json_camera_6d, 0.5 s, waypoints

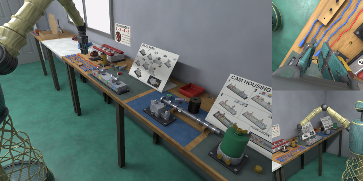R -483 -362 1589, -3 87 50, 51 -42 75, 17. Base. Camera 641, 2 -87 -49
{"arm": {"position": [-0.483, -0.362, 1.589], "rotation": [-0.860, -0.276, 0.428, 0.509, -0.417, 0.753], "gripper": 0.017}, "base": [0.000, 0.000, 0.000]}

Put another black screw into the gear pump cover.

{"arm": {"position": [-0.541, -0.365, 1.647], "rotation": [-0.994, 0.032, -0.106, -0.107, -0.505, 0.856], "gripper": 0.017}, "base": [0.000, 0.000, 0.000]}
